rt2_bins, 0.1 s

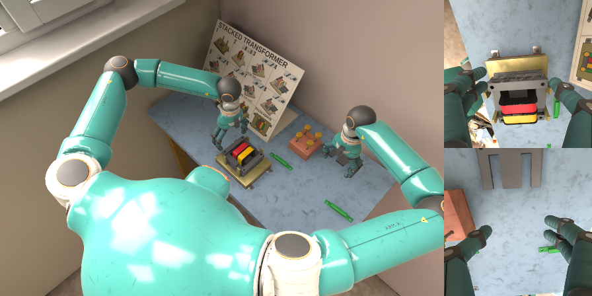R 462 -329 72, -2 -2 -100, -46 -89 3, 75, tips 0 -47 146, 12 45 147, -12 45 146. L 423 37 101, -2 0 -100, 83 -56 -1, 90, tips 0 54 146, 12 -52 147, -12 -53 147. Base. Camera -96 -183 916, 48 24 -84, 37 -93 -6

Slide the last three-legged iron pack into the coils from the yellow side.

0 136 117 126 124 130 113 101 128 127 128 128 129 128 128 129 128 135 131 127 128 128 122 83 128 128 128 128 128 128 128 128 128 128 128 128
